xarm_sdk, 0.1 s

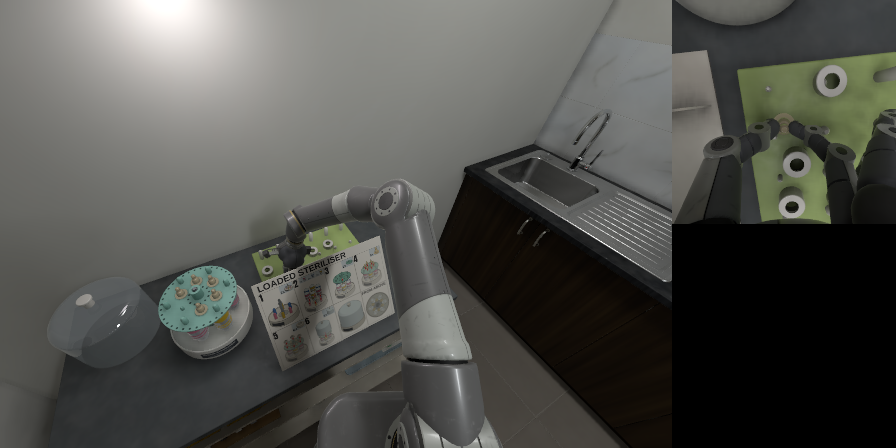R 617 328 47, -7 25 -97, 96 29 1, 10, tips 0 -18 176, 30 122 159, 0 16 178, -30 122 160. Base. Camera 22 155 906, 71 -1 -70, -2 -100 0
arm.set_servo_cartesian([616.5, 328.4, 47.1, 179.6, -14.9, 106.9])
arm.set_gripper_position(58)
arm.move_thumb(0.0, -17.8, 176.1)
arm.move_index(30.3, 122.0, 159.5)
arm.move_middle(0.0, 16.0, 178.3)
arm.move_ring(-30.3, 121.9, 159.5)
base.move(0.0, 0.0, 0.0)

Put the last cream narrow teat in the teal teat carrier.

arm.set_servo_cartesian([616.6, 328.4, 47.1, 179.6, -14.9, 106.9])
arm.set_gripper_position(0)
arm.move_thumb(0.0, -13.1, 176.1)
arm.move_index(30.3, 125.1, 156.6)
arm.move_middle(0.0, 11.3, 178.3)
arm.move_ring(-30.3, 124.5, 156.8)
base.move(0.2, 0.0, 0.0)
